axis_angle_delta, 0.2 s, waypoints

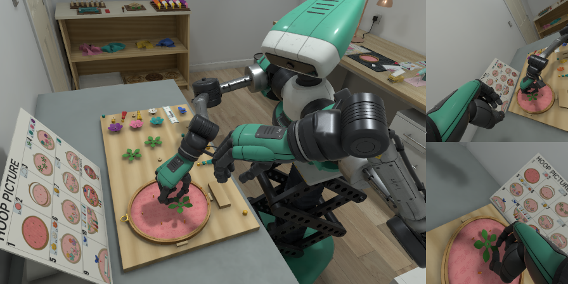R 534 191 881, 0 -1 -100, 90 44 -1, 3, tips 18 33 107, 18 57 109, 6 45 63, -10 42 56, -22 42 51. L 440 383 1156, 20 -16 -97, -77 59 -26, 12, tips 15 -33 125, 21 -60 125, 4 -60 126, -12 -61 122, -28 -63 109. Base. Camera 583 724 1504, -21 -76 -61, -97 22 6

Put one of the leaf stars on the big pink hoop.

right position: -0.4 2.6 -1.0; rotation: 0.82 -0.23 0.52 0.9; gripper: 0.0; thumb: 0.0 0.6 -0.3; index: 0.1 -0.7 -0.4; middle: 0.0 -0.1 0.0; ring: 0.0 0.0 0.0; little: 0.1 -0.1 0.1
left position: 0.0 0.0 0.0; rotation: -0.79 -0.59 -0.16 0.1; gripper: 1.2; thumb: 0.0 0.0 0.0; index: 0.0 0.0 0.0; middle: 0.0 0.0 -0.1; ring: 0.0 0.0 0.0; little: 0.0 0.0 0.0
base: 0.0 0.1 0.0
